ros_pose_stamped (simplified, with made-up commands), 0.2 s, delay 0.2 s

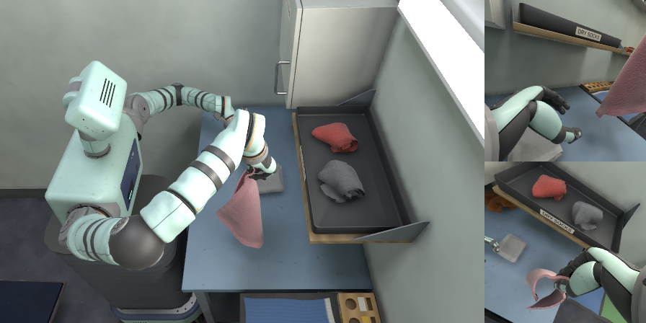R 474 -87 415, -42 25 -87, 88 -12 -46, 0, tips 13 31 104, 18 41 105, 3 38 106. L 444 146 202, -11 -81 -58, -99 14 0, 37, tips 13 -14 104, 18 -64 105, 3 -64 105. Base. Camera 464 -589 1072, -2 63 -77, 100 0 -2
right_pose: {position: {x: 0.4738, y: -0.0869, z: 0.4152}, orientation: {x: -0.743, y: -0.620, z: 0.081, w: 0.239}}
right_gripper: {position: 0.0000}
right_thumb: {thumb_x: 0.0131, thumb_y: 0.0308, thumb_z: 0.1041}
right_index: {index_x: 0.0179, index_y: 0.0409, index_z: 0.1051}
right_middle: {middle_x: 0.0029, middle_y: 0.0383, middle_z: 0.1055}
left_pose: {position: {x: 0.4443, y: 0.1457, z: 0.2016}, orientation: {x: 0.581, y: -0.671, z: 0.302, w: 0.347}}
left_gripper: {position: 0.0370}
left_thumb: {thumb_x: 0.0128, thumb_y: -0.0145, thumb_z: 0.1045}
left_index: {index_x: 0.0176, index_y: -0.0640, index_z: 0.1051}
left_middle: {middle_x: 0.0034, middle_y: -0.0642, middle_z: 0.1052}
base: {forward: 0.0000, left: 0.0000, turn_left: 0.000}

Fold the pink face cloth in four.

right_pose: {position: {x: 0.4754, y: -0.0919, z: 0.4153}, orientation: {x: -0.774, y: -0.581, z: 0.060, w: 0.246}}
right_thumb: {thumb_x: 0.0157, thumb_y: 0.0566, thumb_z: 0.0919}
right_index: {index_x: 0.0158, index_y: 0.0225, index_z: 0.0955}
right_middle: {middle_x: 0.0047, middle_y: 0.0290, middle_z: 0.0998}
left_gripper: {position: 0.0376}
left_thumb: {thumb_x: 0.0129, thumb_y: -0.0142, thumb_z: 0.1045}
left_index: {index_x: 0.0181, index_y: -0.0643, index_z: 0.1051}
left_middle: {middle_x: 0.0034, middle_y: -0.0638, middle_z: 0.1050}
base: {forward: -0.0001, left: 0.0000, turn_left: 0.000}
